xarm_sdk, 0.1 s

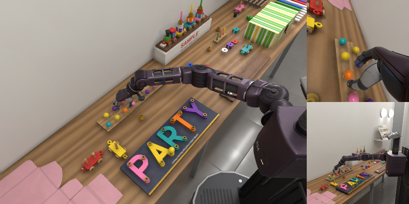R 659 -320 68, 0 0 -100, 99 14 0, 43, tips 13 12 104, 20 68 106, 5 67 105, -8 34 55, -18 33 49. Base. Camera 486 366 994, 2 -61 -79, -100 -3 -1
arm.set_servo_cartesian([659.1, -319.6, 68.2, -179.9, -0.1, 98.1])
arm.set_gripper_position(456)
arm.move_thumb(13.0, 11.6, 104.4)
arm.move_index(20.2, 67.9, 105.6)
arm.move_middle(5.5, 66.9, 105.0)
arm.move_ring(-8.2, 33.7, 55.4)
arm.move_little(-18.1, 33.2, 49.5)
base.move(0.0, 0.0, 0.0)

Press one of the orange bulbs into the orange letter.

arm.set_servo_cartesian([659.2, -318.9, 48.7, -180.0, 0.0, 98.2])
arm.set_gripper_position(366)
arm.move_thumb(13.0, 15.7, 104.4)
arm.move_index(20.2, 62.7, 105.6)
arm.move_middle(5.5, 61.7, 105.0)
arm.move_ring(-8.2, 33.7, 54.7)
arm.move_little(-17.9, 33.3, 49.6)
base.move(0.0, -0.1, 0.0)
